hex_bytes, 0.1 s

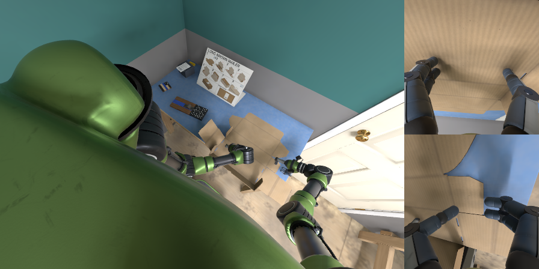R 505 899 198, -23 95 19, 73 30 -61, 41, tips 0 -30 129, 12 29 130, -12 28 130. L 225 909 302, 19 96 20, -77 2 64, 118, tips 0 68 145, 12 -67 146, -12 -66 147. Base. Camera 1778, 0 90 44, 100 0 0

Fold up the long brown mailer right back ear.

800800800800800800ABE800800800800800800800800800800800800800800800301800800800800800800800800800800800800
